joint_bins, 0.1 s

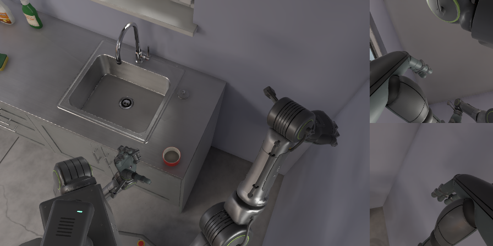R joints 125 9 30 14 -114 25, 700 24 1712, 0 0 -100, 100 0 0, 114, tips 18 -13 147, 25 124 148, 5 125 149, -15 125 145, -33 123 122. L joints -23 -3 144 -8 48 72, 278 226 1376, 45 -56 69, 28 -65 -71, 114, tips 18 13 147, 28 -124 148, 8 -124 149, -12 -47 81, -26 -46 76. Torso joints 886. Camera 237 -224 2580, 19 41 -89, 93 -37 3

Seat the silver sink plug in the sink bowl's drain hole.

128 128 128 128 128 128 255 128 128 128 128 128 128 128 128 128 128 128 128 128 128 128 128 129 128 128 127 128 255 128 127 128 128 130 128 128 129 128 128 128 128 128 128 127 128
